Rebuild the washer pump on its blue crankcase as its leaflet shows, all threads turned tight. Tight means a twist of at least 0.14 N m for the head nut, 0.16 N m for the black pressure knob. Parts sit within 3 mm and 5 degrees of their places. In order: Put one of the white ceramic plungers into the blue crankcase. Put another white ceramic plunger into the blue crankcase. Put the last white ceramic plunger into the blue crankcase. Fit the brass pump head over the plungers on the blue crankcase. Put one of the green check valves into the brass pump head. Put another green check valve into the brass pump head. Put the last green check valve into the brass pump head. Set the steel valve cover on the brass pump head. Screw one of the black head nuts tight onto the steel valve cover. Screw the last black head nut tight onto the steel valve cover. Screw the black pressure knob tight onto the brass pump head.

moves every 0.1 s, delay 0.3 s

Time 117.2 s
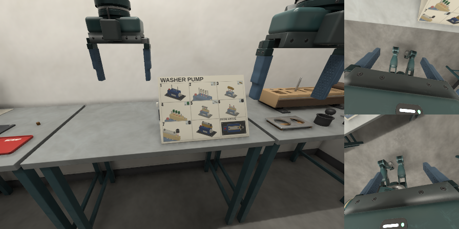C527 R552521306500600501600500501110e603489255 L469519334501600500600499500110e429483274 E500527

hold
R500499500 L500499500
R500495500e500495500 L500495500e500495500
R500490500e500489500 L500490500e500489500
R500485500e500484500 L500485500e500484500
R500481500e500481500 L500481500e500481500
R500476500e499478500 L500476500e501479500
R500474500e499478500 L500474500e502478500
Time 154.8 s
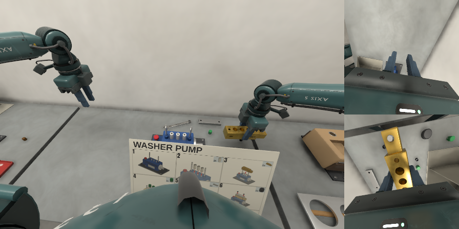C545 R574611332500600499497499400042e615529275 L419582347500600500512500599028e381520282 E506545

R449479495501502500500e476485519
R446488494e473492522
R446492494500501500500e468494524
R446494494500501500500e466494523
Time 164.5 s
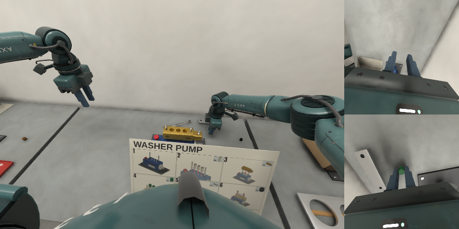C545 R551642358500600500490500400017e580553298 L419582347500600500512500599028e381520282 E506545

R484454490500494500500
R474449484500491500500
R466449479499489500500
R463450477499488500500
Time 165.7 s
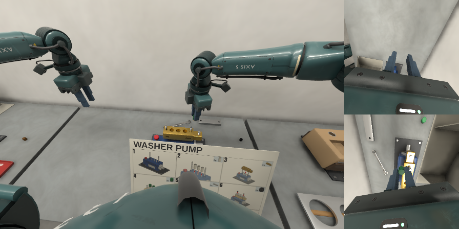C545 R520593338500600500525500403016e580521297 L419582347500600500512500599028e381520282 E506545

R499516500
hold
R500501500501500500500
hold
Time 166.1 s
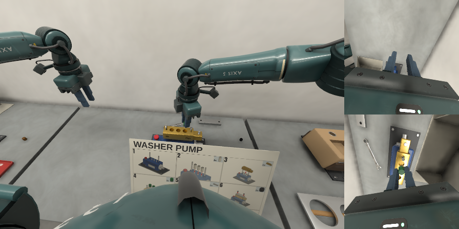C545 R512599333500600500531500405016e576524299 L419582347500600500512500599028e381520282 E506545

hold
R501504500
R501508500
R501510500
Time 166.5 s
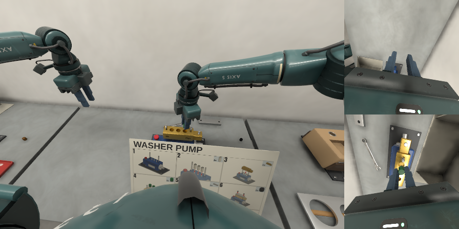C545 R512601333500600500531500405016e576525299 L419582347500600500512500599028e381520282 E506545

R500511500
R500513500
R500514500
R500511500
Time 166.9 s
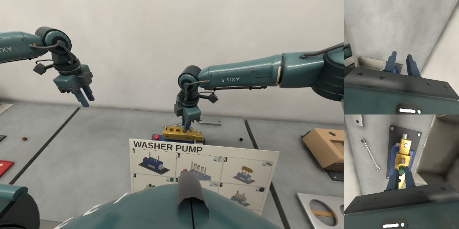C545 R513604333500600500531500405016e576526300 L419582347500600500512500599028e381520282 E506545

R500506500
R500502500
hold
hold
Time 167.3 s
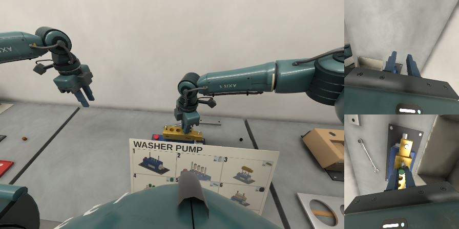C545 R513609333500600500531500405016e575529300 L419582347500600500512500599028e381520282 E506545

R500501500500500500518
hold
hold
hold
hold
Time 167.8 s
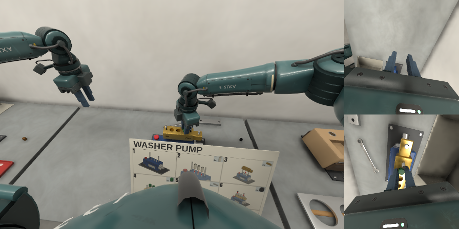C545 R513609333500600500531500405024e575529300 L419582347500600500512500599028e381520282 E506545

hold
R500496500
R500489500
R501475500
R504459499
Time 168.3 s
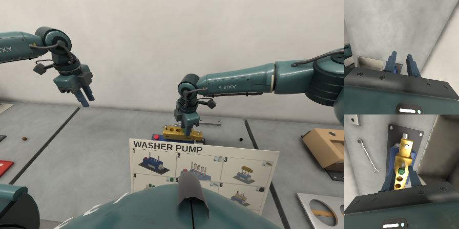C545 R513609333500600500531500405034e575529300 L419582347500600500512500599028e381520282 E506545

R518458493499499501500
R538472485499498503500e542483481
R554494480498497504500e555493474
R560514478498497504500
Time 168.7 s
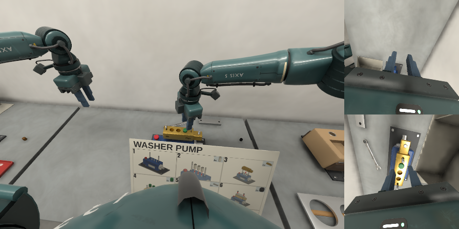C545 R514597333500600501531501405034e577524299 L419582347500600500512500599028e381520282 E506545

R559528478498497504500
R556535478498497504500
R550542480497496504500
R540552484497496504500
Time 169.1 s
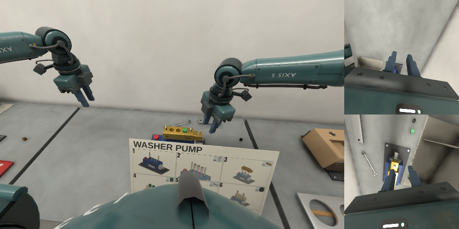C545 R539598323493600498535501406034e604523285 L419582347500600500512500599028e381520282 E506545

R527558489e512526490
R514558494499499501500e501524501
R505547498e495520506
R501533499
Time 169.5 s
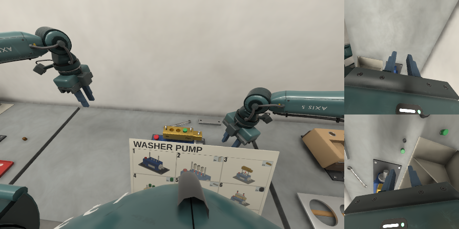C545 R556619317488599495540500408034e616534275 L419582347500600500512500599028e381520282 E506545

R500517500
R500506501
hold
R499500500
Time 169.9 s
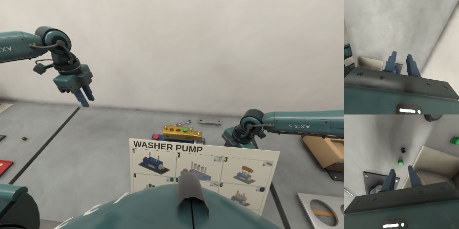C545 R558633316488599494540499408034e614540277 L419582347500600500512500599028e381520282 E506545

hold
R500502500
R500506500
R500511500
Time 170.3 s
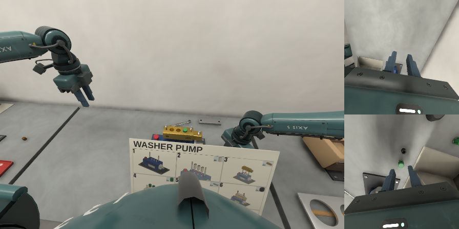C545 R557634316488599494540500408034e614541278 L419582347500600500512500599028e381520282 E506545

R500515500
R500516501
R500512500
R500507500
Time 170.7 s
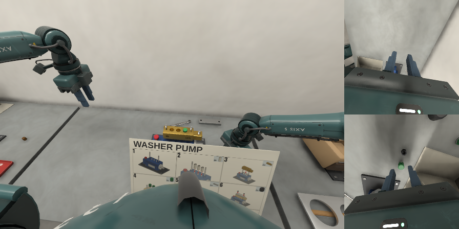C545 R557638316488599494540500408034e613543279 L419582347500600500512500599028e381520282 E506545

R500503500
hold
hold
R500500500500500500478
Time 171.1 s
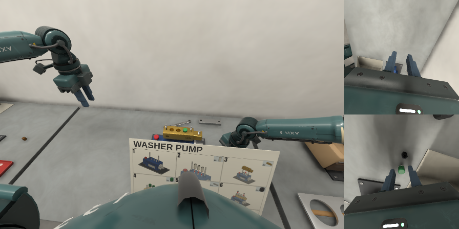C545 R557642316488599494540500408034e612545279 L419582347500600500512500599028e381520282 E506545

hold
hold
hold
hold
hold
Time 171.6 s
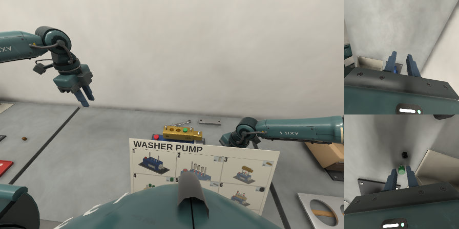C545 R557642316488599494540500408017e612545279 L419582347500600500512500599028e381520282 E506545

R500499500500500500494
R500493500
R500484500
R500470500
R499457501
R494445503500502500500e506472494 Le500499500
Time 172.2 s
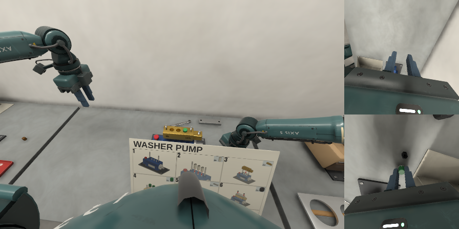C545 R557641316488599494540500408016e612545279 L419582347500600500512500599028e381520282 E506545

R486440505500504500500e502470497
R475443509500506500500e491472507
R464449513499508500500
R454457516499509500500
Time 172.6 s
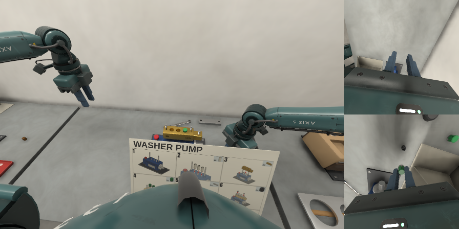C545 R556624317487599495539500408016e615536276 L419582347500600500512500599028e381520282 E506545

R448464519500509500500
R446468520501509500500
R445470520501508501500e456484526
R443477520500508501500
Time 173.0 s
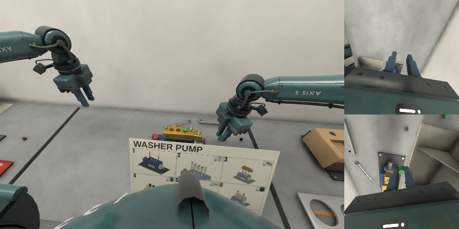C545 R542602322487599496529500404016e608526282 L419582347500600500512500599028e381520282 E506545

R444487520500508500500
R459511514500506500500
R476530509501504500500
R492532504
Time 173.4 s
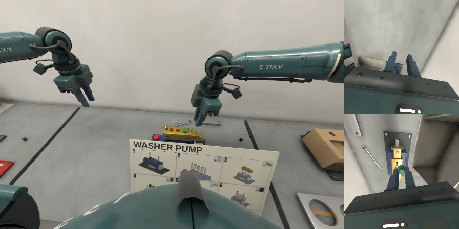C545 R516589331486599497515499401016e584520296 L419582347500600500512500599028e381520282 E506545

R498522501
R500511500
hold
R501500500
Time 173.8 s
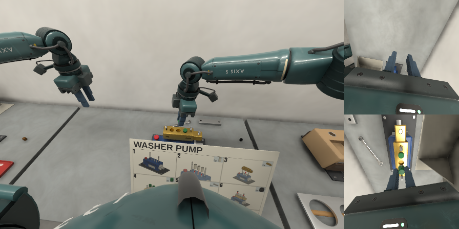C545 R507599334487599499510500401016e577526299 L419582347500600500512500599028e381520282 E506545

hold
R500500500
R497504500
R495509499
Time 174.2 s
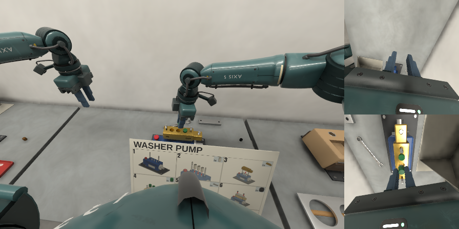C545 R507601334487599499510500401016e578527299 L419582347500600500512500599028e381520282 E506545

R496512499
R498512500
R500512500
R501513500
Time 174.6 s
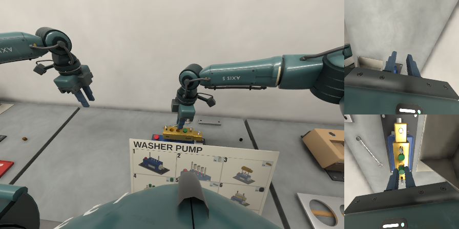C545 R506603334487599499511500401016e576528300 L419582347500600500512500599028e381520282 E506545

R500511500
R500507500
hold
R500501500
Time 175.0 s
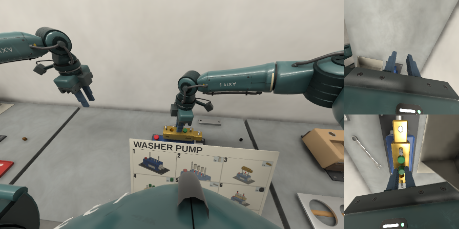C545 R505608334486599499510500401016e576531300 L419582347500600500512500599028e381520282 E506545

hold
hold
R500501500500500500518
hold
hold
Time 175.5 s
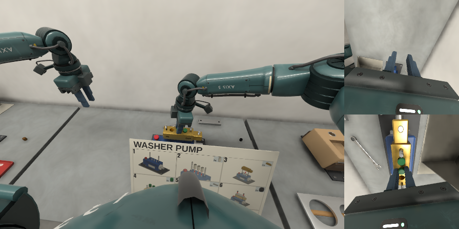C545 R505609334487599499510500401016e575532301 L419582347500600500512500599028e381520282 E506545

hold
R500498500
R500491500e500491499
R505480499500504500500
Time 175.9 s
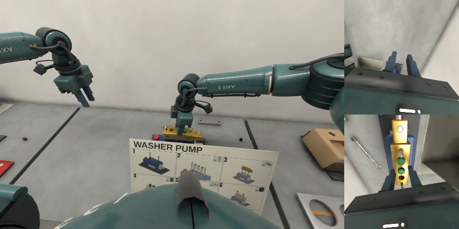C545 R505609334487599499510500401034e575532301 L419582347500600500512500599028e381520282 E506545

R513471497500509499500
R528473493500518498500
R544484489500529497500
R557497485499538496500
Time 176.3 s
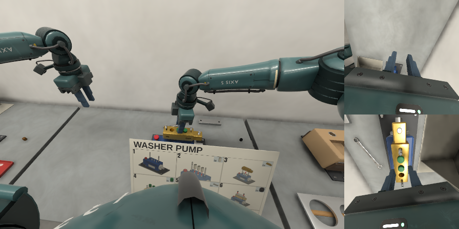C545 R508602333487599500504500400034e578526299 L419582347500600500512500599028e381520282 E506545

R562506483498542496500
R564511483498544496500e540491473
R564513482497545496500e538493471
R563512482496545497500
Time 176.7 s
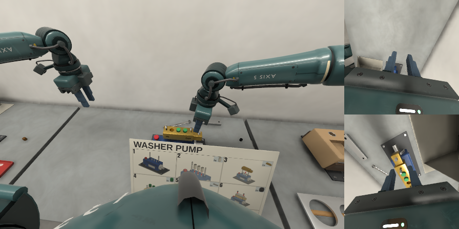C545 R530599328493600504456500410034e595519290 L419582347500600500512500599028e381520282 E506545

R563512482496545497500e541512466
R563512481496544498500e541520462
R563513481496544498500e538524459
R561514479495544499500
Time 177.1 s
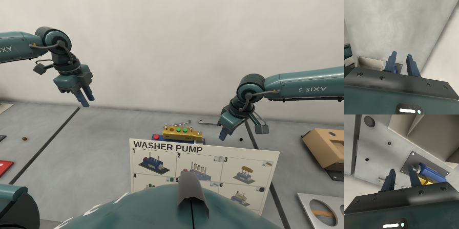C545 R553603321498600502414500449034e607518281 L419582347500600500512500599028e381520282 E506545

R558516476495545499500e529523454
R546520467495544500500
R526527457496544501500
R504531452497543501500e514521461
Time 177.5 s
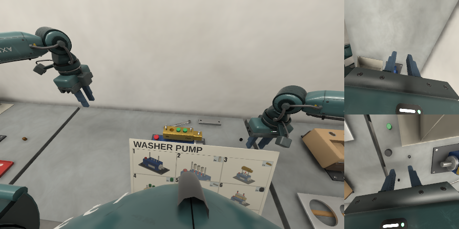C545 R582610311499600496402500520034e626529258 L419582347500600500512500599028e381520282 E506545

R485532452497542502500
R478530459497537502500
R480528468498529502500
R486525479499519501500
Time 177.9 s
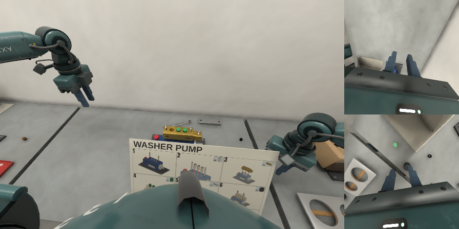C545 R588621295493600493427500569034e632536244 L419582347500600500512500599028e381520282 E506545

R493520489499511501500
R498513497
hold
R500501501500500500500
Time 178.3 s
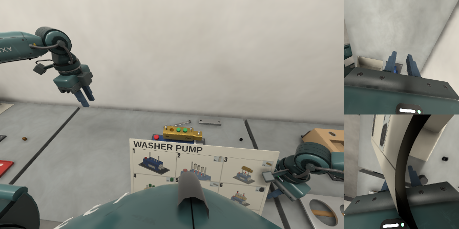C545 R580632283488599494457500590034e633541239 L419582347500600500512500599028e381520282 E506545

hold
hold
hold
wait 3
R500504501
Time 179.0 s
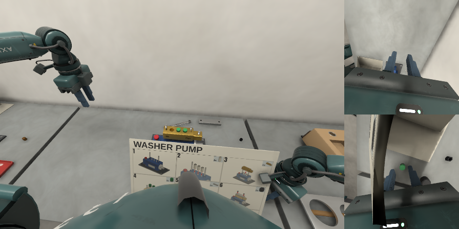C545 R580634282487599494459500591034e633542240 L419582347500600500512500599028e381520282 E506545

R500509501
R500514500
R500517501
R500515500
R500510500
R500505500
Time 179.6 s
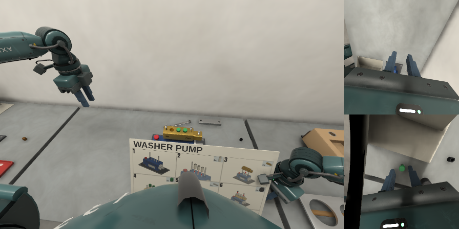C545 R580639283487599494459500591034e632543243 L419582347500600500512500599028e381520282 E506545

hold
hold
hold
R500500500500501500478
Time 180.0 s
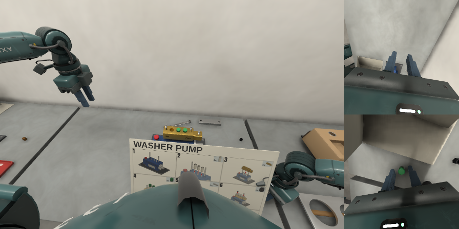C545 R580642283487599494459501591034e631544245 L419582347500600500512500599028e381520282 E506545

hold
hold
hold
hold
hold
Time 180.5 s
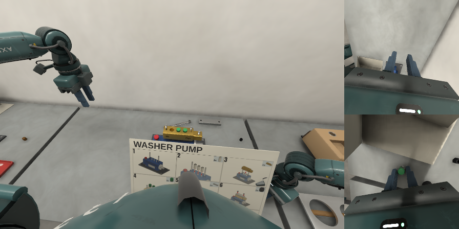C545 R580643283487599494460500592019e631544245 L419582347500600500512500599028e381520282 E506545

R500496500500500500495
R500489500
R503477505
R509466514500502500500
R516462528500505500500
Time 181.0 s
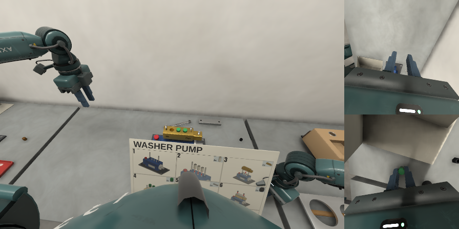C545 R580641283487599494460500592016e631544244 L419582347500600500512500599028e381520282 E506545

R524466543500507500500
R518470552500507500500
R499471554500507500500
R475471546500508500500
